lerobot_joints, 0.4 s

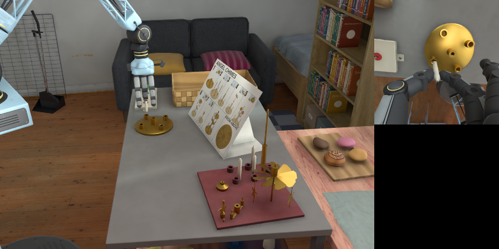R joints -17 43 -13 105 8 36 119, 703 61 132, -3 -8 -100, -48 -87 8, 7, tips 0 -16 175, 30 95 177, 0 14 177, -30 94 176. Torso joints 587. Camera -62 -1254 798, 53 70 -48, 79 -61 -2
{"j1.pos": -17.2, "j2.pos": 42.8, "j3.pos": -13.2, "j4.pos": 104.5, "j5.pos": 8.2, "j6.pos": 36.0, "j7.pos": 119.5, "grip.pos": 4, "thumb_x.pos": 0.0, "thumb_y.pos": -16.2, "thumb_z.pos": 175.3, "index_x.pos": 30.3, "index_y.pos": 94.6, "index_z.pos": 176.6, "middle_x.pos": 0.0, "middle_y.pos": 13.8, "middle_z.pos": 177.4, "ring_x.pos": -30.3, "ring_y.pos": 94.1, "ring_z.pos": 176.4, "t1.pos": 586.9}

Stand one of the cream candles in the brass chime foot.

{"j1.pos": -16.8, "j2.pos": 43.0, "j3.pos": -12.8, "j4.pos": 104.8, "j5.pos": 8.5, "j6.pos": 35.1, "j7.pos": 119.0, "grip.pos": 0, "thumb_x.pos": 0.0, "thumb_y.pos": -7.0, "thumb_z.pos": 171.4, "index_x.pos": 30.3, "index_y.pos": 94.5, "index_z.pos": 176.7, "middle_x.pos": 0.0, "middle_y.pos": -0.1, "middle_z.pos": 171.6, "ring_x.pos": -30.3, "ring_y.pos": 94.5, "ring_z.pos": 176.7, "t1.pos": 586.9}
